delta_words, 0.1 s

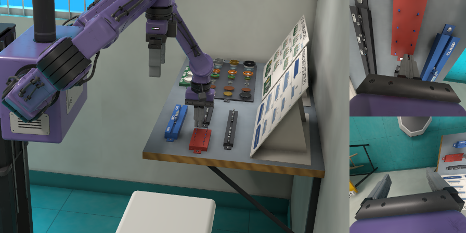R -28 476 1396, 0 100 0, 8 0 100, 94. L 111 831 1834, 0 100 0, -99 0 16, 2. Base. Camera 868, 1 40 91, 100 -3 0

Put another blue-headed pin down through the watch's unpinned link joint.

R right 0 L right 0 close 2 B500500500
